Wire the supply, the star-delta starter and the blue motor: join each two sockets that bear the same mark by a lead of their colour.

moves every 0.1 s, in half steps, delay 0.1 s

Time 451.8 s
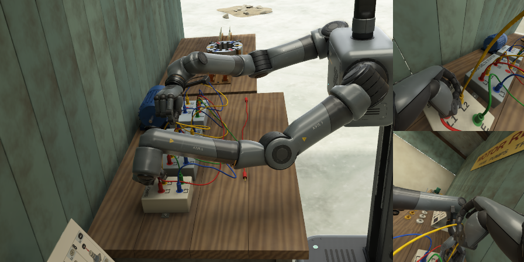C528 R467642532493580440467442426000t517540607i524549608m506545563r486543556e542638634 L454683527543577547582488445000t516456605i524450606m506456567r487459559e539654504

Lm500500497r500499498
hold
L510514498t507487491i498517488m500500499r500499500
R501498496 L505498495t505500499i500504497m500501505r500501504
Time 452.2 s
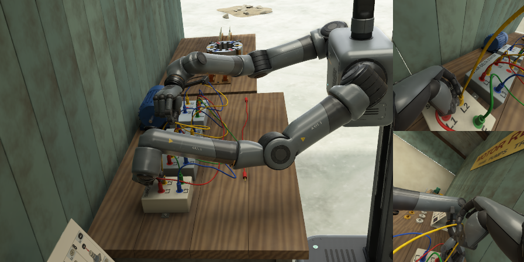C528 R466642532493580440467442426000t517540607i524549608m506545563r486543556e542638634 L453684528543577547583487445000t514450601i524454604m506456564r487458557e539655505

L503494493t503514506i501490504m500500506r500501508
R503500497 L503494495t503518506i501486504m500502508r500501508
L503494497t502518505m500500506r500500506
R500500502 L505494503t504515504m500500505r500500503
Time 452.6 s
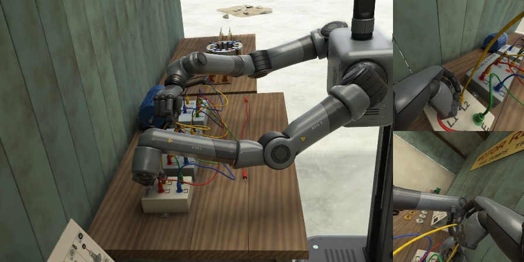C528 R467642531493580441467442425000t517540607i524549608m506545563r486543556e542638634 L454682527544577547582487445000t516462606i525443608m506457571r487459565e539654504

L505494505t502510502
L507492503t501502500i500499500
R500500502 L504494501t499496499
hold
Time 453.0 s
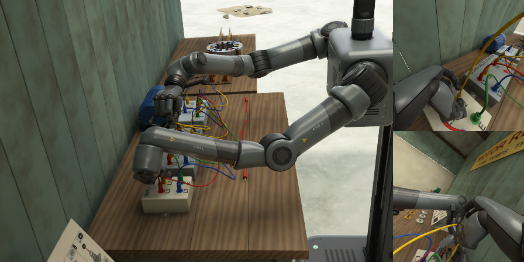C528 R467642531493580441467442425000t517540607i524549608m506545563r486543556e542638634 L455681527544577547582487445009t518473608i525439609m506457575r487459567e539655504

L500498502
Lt500498500
R500500498 L501500498
Rt501506497i499495496m500500501r500500501 L501494496
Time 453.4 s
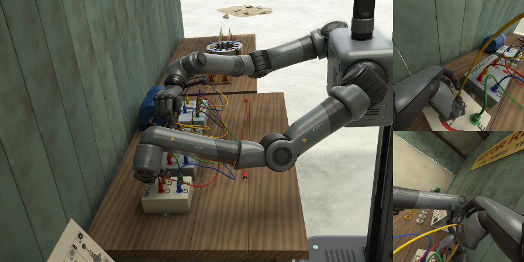C528 R466642532493580441467442426000t517540607i524549608m506545563r486543556e542638634 L455681528544577547582487444005t517469608i525439609m506457575r487459567e540655504

Rt501496500i501506499m500499505r500499505 L501488496
Rt500486500i501517500m500499510r500500507 L498476492
R500498502t500483502i502519501r500498509 L498466484
Rt500485502i502516501m500501506 L498456474
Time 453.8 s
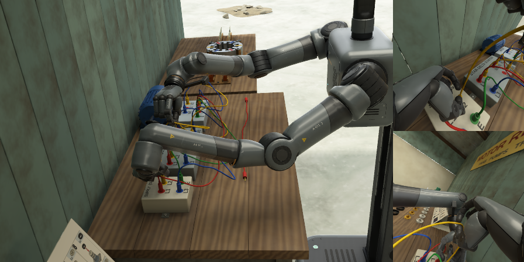C528 R466642531493580441467442426004t517532607i525560608m506543570r487542562e542638634 L455677526544577547582487445004t517469608i525439609m506457575r487459567e539654504

Rt500493500i501507500m500500503 L496450464
R502496501t500499499i500501500 L498444457
R501492506e498492509 L501444452
R503486512 L504446454
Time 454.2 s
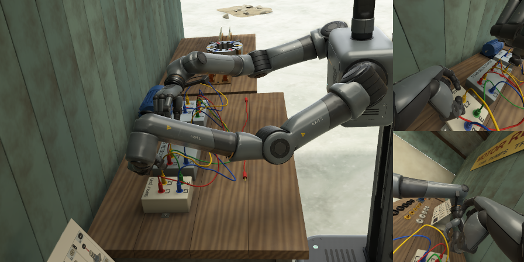C528 R467642532493580441467442426018t517522608i526570609m506544575r487540566e542638634 L454666518544577547582487445004t517469608i525439609m506457575r487459567e537647501

R504478518 L506450455
R502468526 L508460463
R503456532 L508470472
R505448538 L504480483
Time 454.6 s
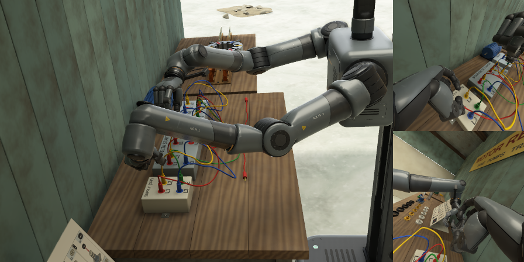C528 R467636536493580441467442426017t517523608i526570609m506544575r487540567e542636638 L455656509544577547582487445004t517469608i525439609m506457575r487459567e535639497

R505446540 L504488489
R502452536
R502464526 L500498498
R503480514
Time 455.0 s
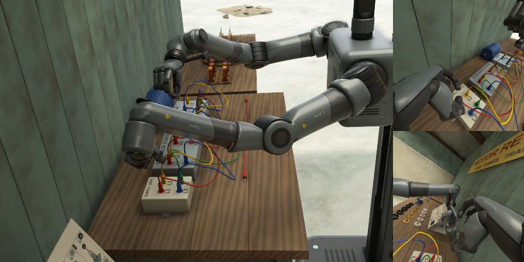C528 R468625544493580441467442426017t517523608i526570609m506544575r487540567e542633643 L456654507544577547582487444004t517469608i525439609m506457575r487459567e535637496

R501492506 L500500500
hold
hold
hold
R500494500e500490502 L500494500e500492500
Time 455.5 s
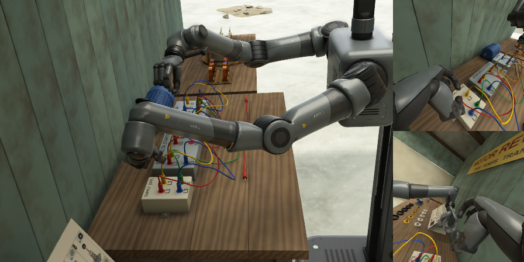C528 R468623546493580441467442426017t517523608i526570609m506544575r487540567e542632645 L456654506544577547582487444004t517469608i525439609m506457575r487459567e535636496

R500480500e500476502 L500480500e500478500
R502464500e500462502 L502464500e500464500
R502454500e500454500 L502454501e500456500
R502450501e500452500 L502452501e500452500
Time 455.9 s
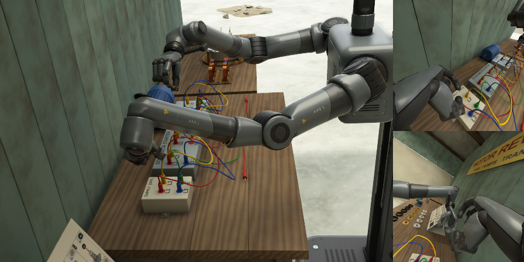C528 R468619545493580441467442426017t517523608i526570609m506544575r487540567e542627645 L456650506544577547582487444004t517469608i525439609m506457575r487459567e535632496

R502458500e500458500 L500458500e500456500
R500472500e500470500 L500470500e500468500
R500488500e500486500 Le498488500
L500498500
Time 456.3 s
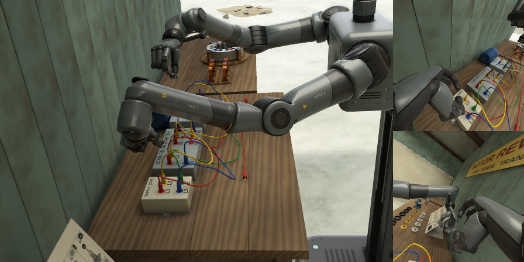C528 R468610545493580441467442425017t517523608i526570609m506544575r487540567e542618645 L456640506544577547582487444004t517469608i525439609m506457575r487459567e535623496

hold
hold
hold
R501498506500502500500t500503500i500497500 Lt500503500i500497500
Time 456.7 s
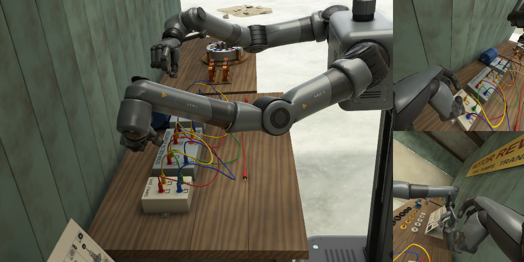C528 R468609545493580441467442426017t517523608i526570609m506544575r487540567e542617645 L456640506544577547582487444004t517469608i525439609m506457575r487459567e535623496

R503500512502506501500t500501500i500499500 Lt500504500i500496500
R503500522505510503500t501504499i500496499m500500499r500500499
R505498532505514505500t500503500i500497500m500500501r500500501 L500498502496498501500
R508498541508520508500t500502499i500497499m500500499r500500499 L500498502491496504500
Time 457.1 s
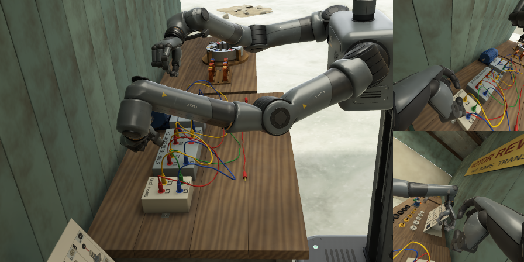C528 R468610548490581443464443426014t517525607i526568609m506544575r487540566e542618649 L456640506544577547582487444009t517472608i526435609m506457575r487459567e535623496

R510502553511524510500t500499500i500499500m500500501r500500501 L502500501487496505500
R513504565512526509500t500499500i500498500 L503500503483494508500
R513510575512526509500t500503499i499495498m500500498r500500498 L503500505479492509500
R514514585512526507500t500500501i500499500m500501500r500500499 L504502507478492509500
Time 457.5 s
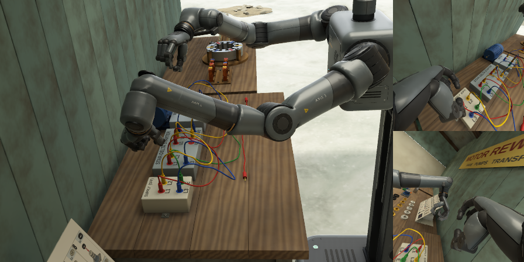C528 R470610562473584453454446429011t517526607i526564608m506544575r487540567e549619665 L456641507538584539585485450010t517472608i526435609m506457575r487459567e538630495

R514520595514526507500t500501501i500502501r500500501 L505504511478490511500
R513524610514526507500m500500501r500500501 L508506517476490512500
R516528620516526507500r500500501e563504578 L513506520476492510500
R516532630515526505500e571500576 L520506524476492510500
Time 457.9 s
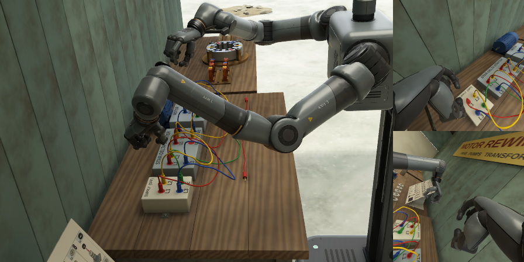C528 R472614582461586467445450434011t517528608i526565609m506544575r487540567e557622677 L457642508529592528589484458010t517472608i526435609m506457575r487459567e541637494

R518538638515528505500e583500575 L525508529478490509500
R520540639515528505500 L531510534478490509500
R522542641515526505500 L537512536476492512500
R527544642515526503500 L544512541476492512500
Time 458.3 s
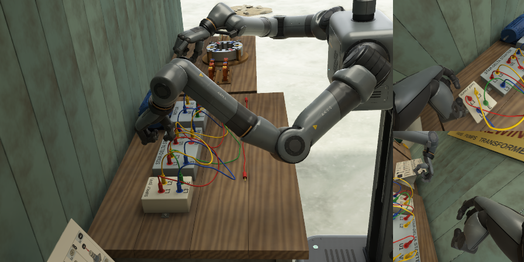C528 R476622612453587486433454441010t517528608i526565609m506544575r487540567e575622693 L462644514520597512593485468010t517472608i526435609m506457575r487459567e546645494

R531544643517528502500 L549510544478492509500
R535542642517528502500 L554510547478490509500
R540540636517526502500 L558512548478490509500
R541534622515524501500 L560510546479492509500e523518493
